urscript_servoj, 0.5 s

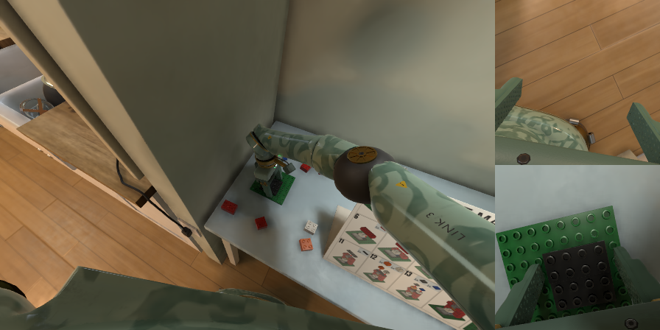R joints 77 -13 -117 35 -117 93 136, 498 -25 765, -11 -28 -95, -94 35 0, 73. L joints -38 2 -1 74 -10 -52 -21, -59 315 513, -20 30 -93, 84 55 0, 110. Torso joints 335. Base. Camera 139 12 1362, 58 10 -81, 16 -99 0
servoj([1.3434, -0.2270, -2.0490, 0.6172, -2.0348, 1.6266, 2.3737]) # right
rq_move(86) # right
servoj([-0.6550, 0.0393, -0.0225, 1.2933, -0.1731, -0.9119, -0.3743]) # left
rq_move(0) # left
set_torso([0.335])
set_base([0.000, 0.000, 0.0000])

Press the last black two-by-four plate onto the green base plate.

servoj([1.3809, -0.1893, -2.0415, 0.7120, -2.0376, 1.6328, 2.4177]) # right
rq_move(91) # right
servoj([-0.6557, 0.0391, -0.0225, 1.2945, -0.1735, -0.9121, -0.3740]) # left
set_base([0.000, 0.000, 0.0003])
